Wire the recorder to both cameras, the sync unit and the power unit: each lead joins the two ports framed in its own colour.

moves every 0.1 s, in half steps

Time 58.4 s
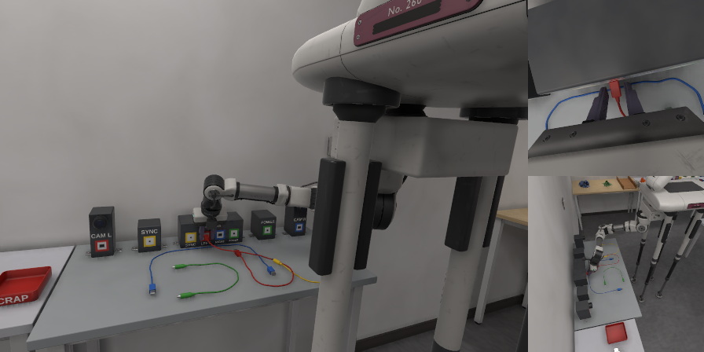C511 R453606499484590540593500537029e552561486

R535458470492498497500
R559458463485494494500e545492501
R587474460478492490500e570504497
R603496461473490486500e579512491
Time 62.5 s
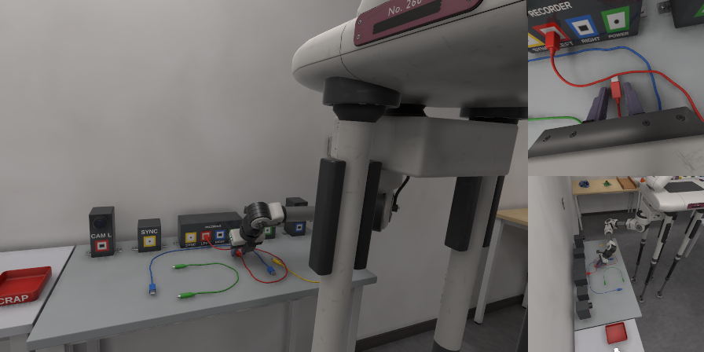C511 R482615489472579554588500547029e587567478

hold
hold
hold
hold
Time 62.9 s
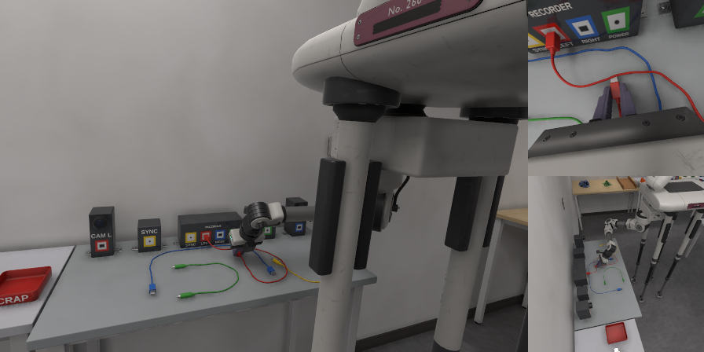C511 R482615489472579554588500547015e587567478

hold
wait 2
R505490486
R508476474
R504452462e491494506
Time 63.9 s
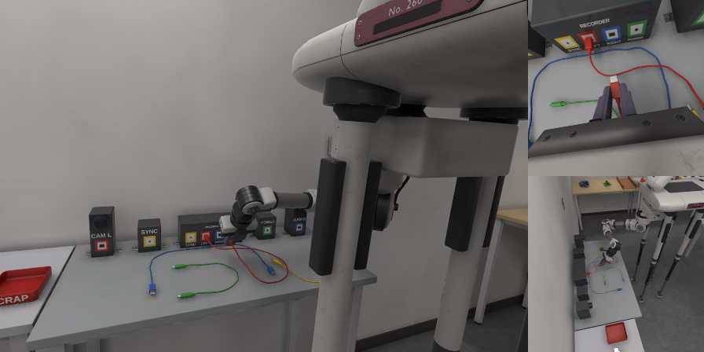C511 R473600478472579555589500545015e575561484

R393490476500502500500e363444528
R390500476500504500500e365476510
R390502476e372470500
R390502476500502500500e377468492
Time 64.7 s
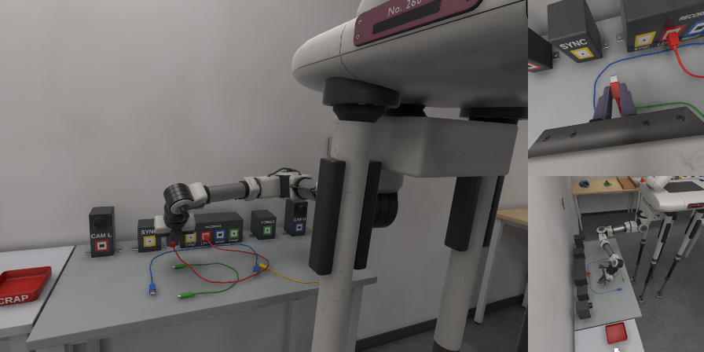C511 R428599468476580555591500540015e523550483

R390500476502502501500e397500452
R389502478502502501500e403504447
R389502478500502500500e403500439
R389500478500502500500e410498434
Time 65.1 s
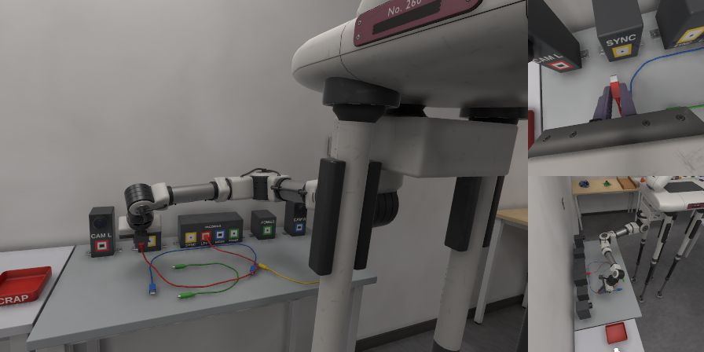C511 R405600463477580556592499539015e503550472

R389502478
R390510484501502503500
R396518490501502503500
R414526502
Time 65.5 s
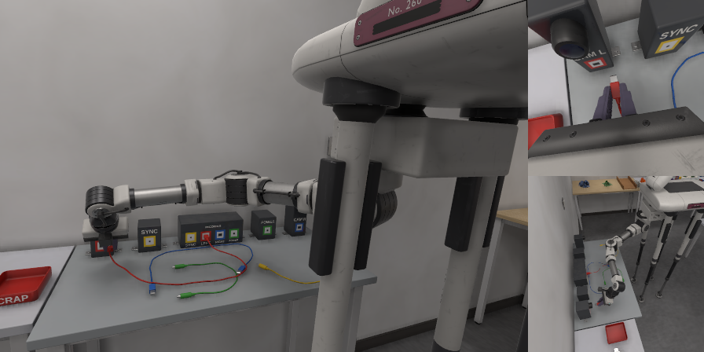C511 R384602459478580556593500537015e485549455

R437530515502500501500
R463524523
R480514523
hold
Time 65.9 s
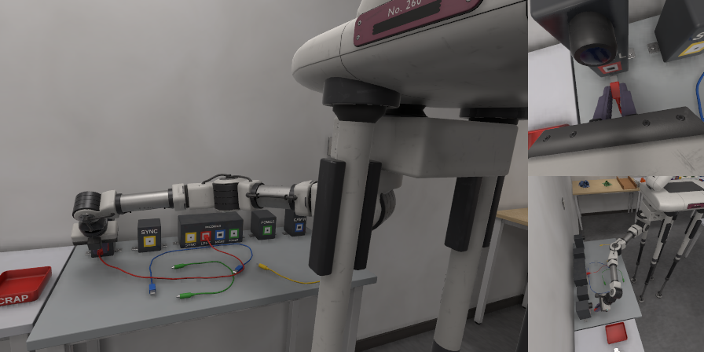C511 R376606463478579557593500537015e479551446

R498502506
hold
hold
R497500505
R494498508500498500500
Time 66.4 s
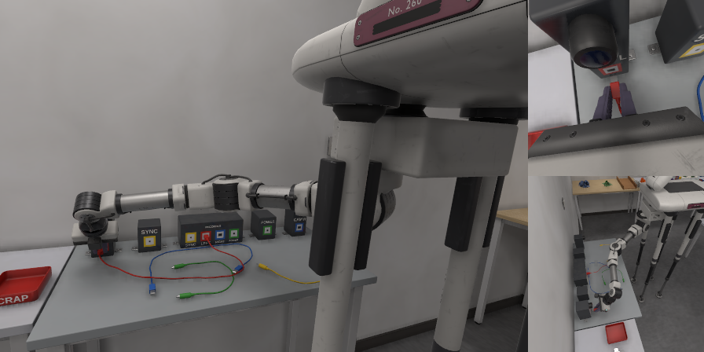C511 R376606463477579557593500537015e479551445

R493498510
R494498513
R495500514
R494500515
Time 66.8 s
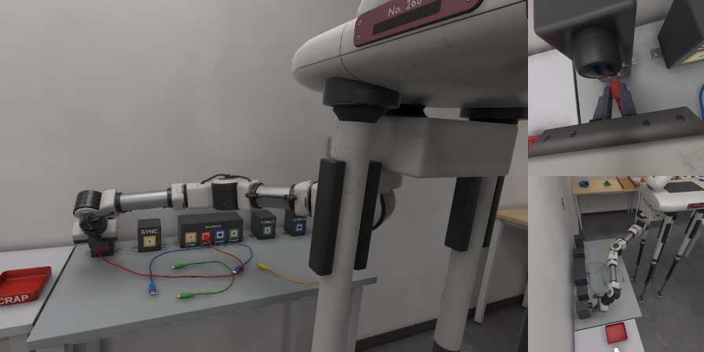C511 R375606466477579557593500538015e478551445

R493500517
R493500522
R489500527
R490502529
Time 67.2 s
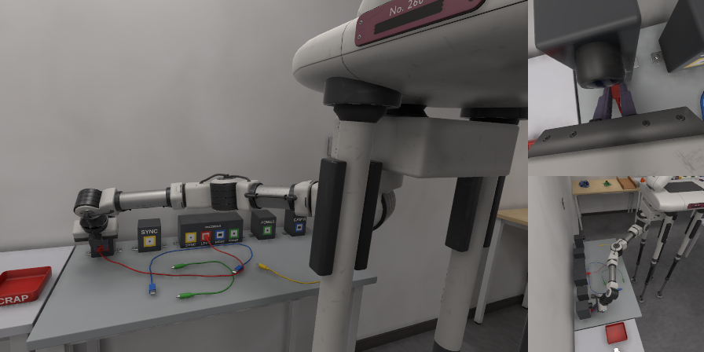C511 R374606468478580556593500538015e477550443

R489502527
R494502520
R495502514
R498502506
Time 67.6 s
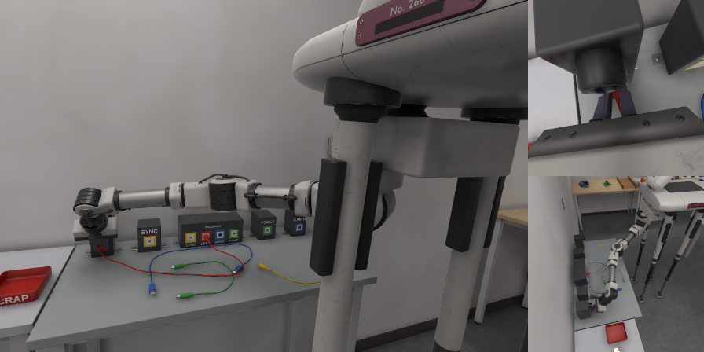C511 R374606468478580556593500537015e477550442

R499502502
R501500498502500501500
hold
R501500498
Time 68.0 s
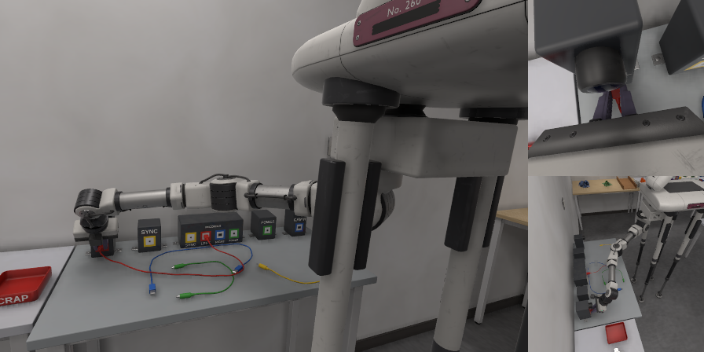C511 R374606468477579557593500538015e477550443

hold
hold
R501500498500500500514
hold
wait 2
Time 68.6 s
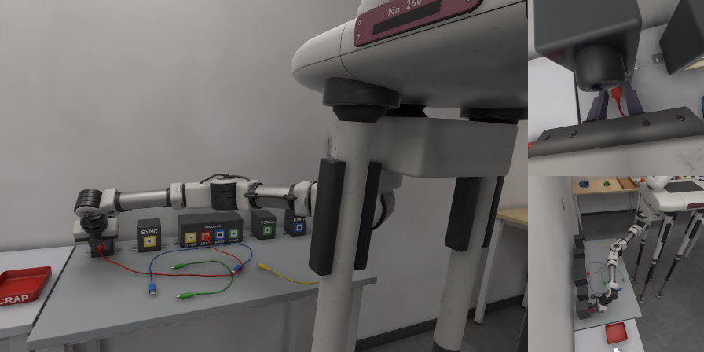C511 R374606468477579557593500538029e477550444

hold
hold
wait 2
R506486492500502500500
R513472485500506500500
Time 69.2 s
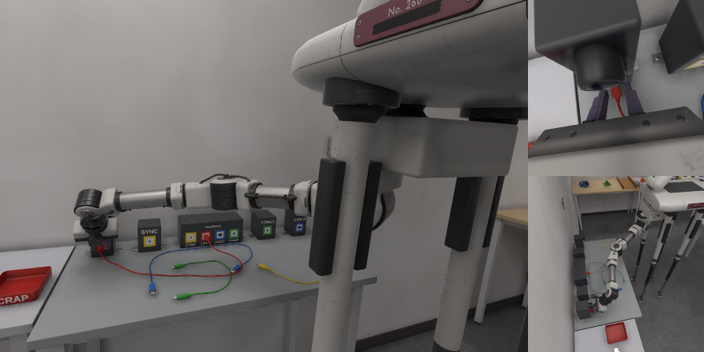C511 R374605468477579557593500537029e478550444

R531460480500518500500
R548460479500532500500
R568470486500550500500e499494504
R582482493501564498500e501502498
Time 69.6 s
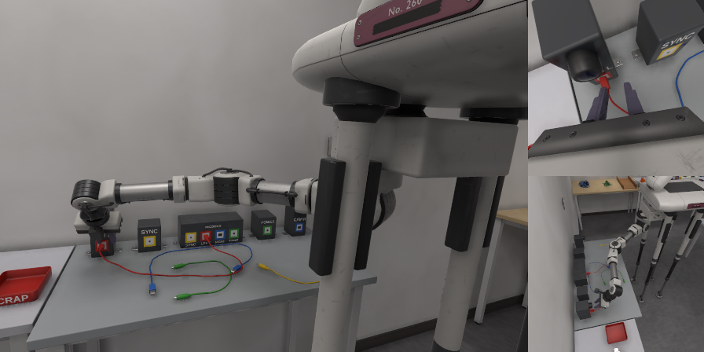C511 R383598464489579560598501517029e479547446

R588492499501574498500e497510491
R587498501501580498500e494504484
R583502503499582497500e489494480
R577502504501582498500e488480482
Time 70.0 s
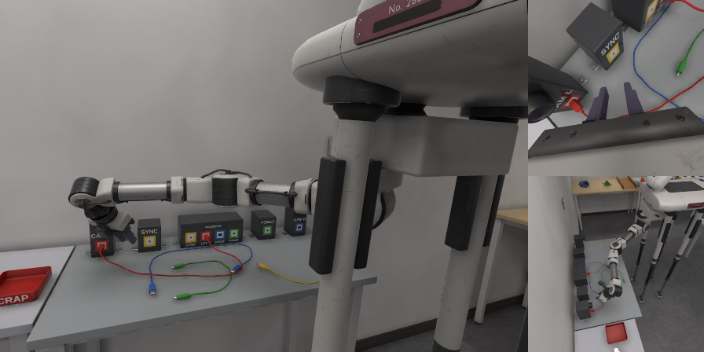C511 R400597464522579557594500465029e477547444

R574500502500582500500e492474490
R572498501500582500500e496466495
R571498502501580498500e496464499
R568500503501580498500
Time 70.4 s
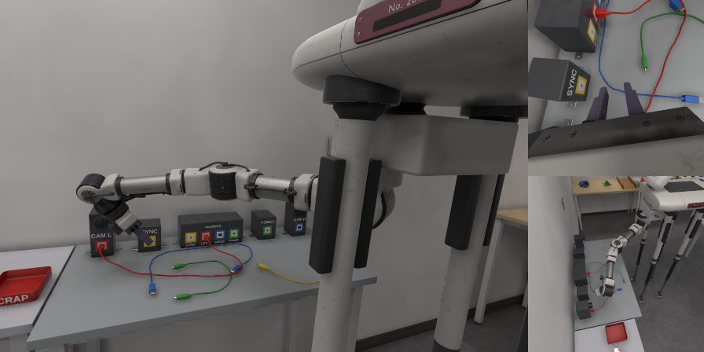C511 R415597464549579537560500420029e476541443

R567502502500580500500
R564500502500582500500
R565498501498582499500
R563498499498580499500e548468561
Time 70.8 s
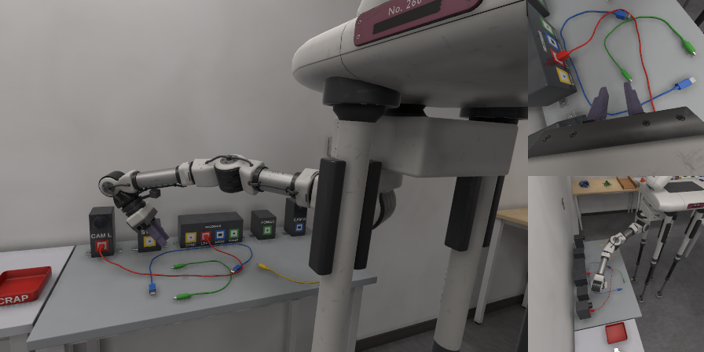C511 R428597465561579504507501400029e481536450

R565500501500580500500
R563500499500580500500
R565500501499582502500
R565500501497580501500
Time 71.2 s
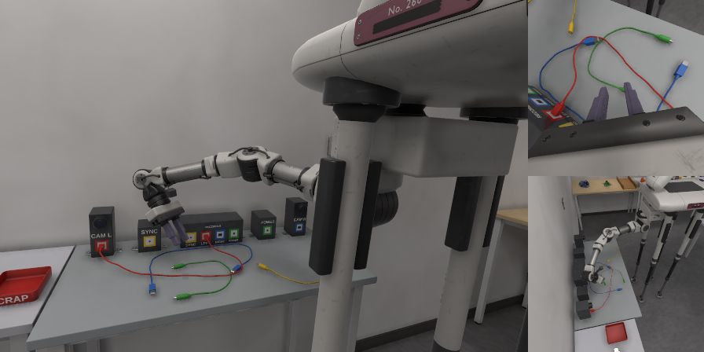C511 R441597465554579471452501412029e497531467

R565500501497580501500
R566500499500580500500
R570498499500582500500
R573498499499582502500
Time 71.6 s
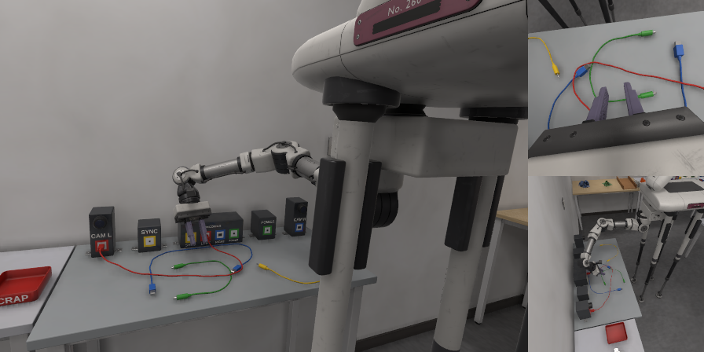C511 R455597465530579447412501452029e524526482

R575498500499580502500
R577500501499578502500
R579506501500576500500
R579512501500570500500
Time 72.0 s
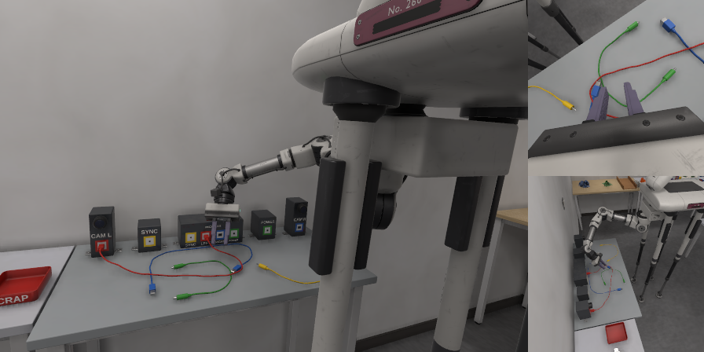C511 R471598466497579439400501506029e557520487

R570516499500558500500
R560520500500544500500
R544520499500530500500
R532518500500518500500
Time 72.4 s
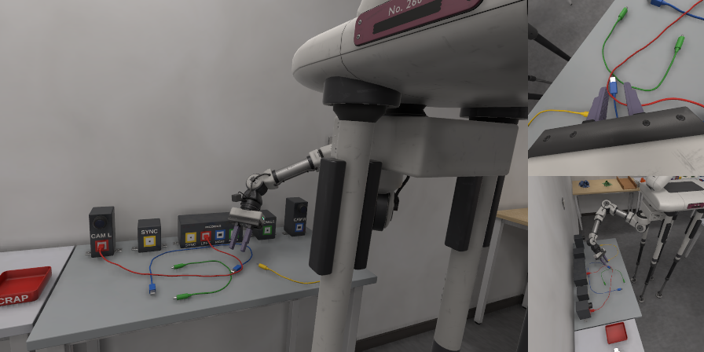C511 R484601466477579443408500539029e578516483

R516510498500508500500
hold
R500500500
hold
R500500500500500500494
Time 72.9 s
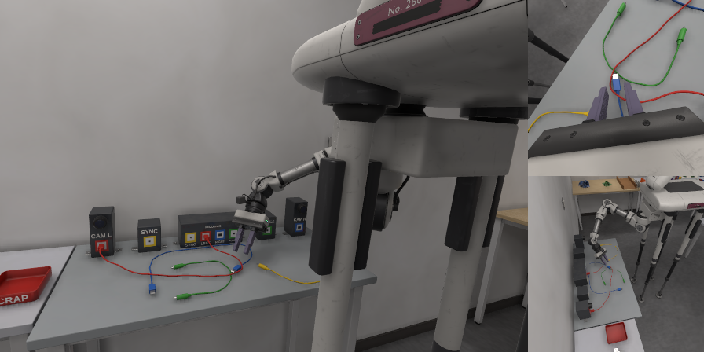C511 R486603466474579444409500542029e580516482

R495500489
R490500479500502500500
R485506465499506502500
R484516460499508502500
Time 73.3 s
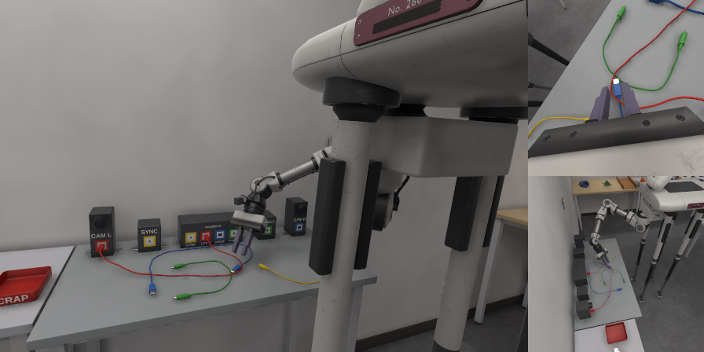C511 R484603462473579444410500544023e580515482

R487534469
R493546486500502500500
R498544496
R499532502
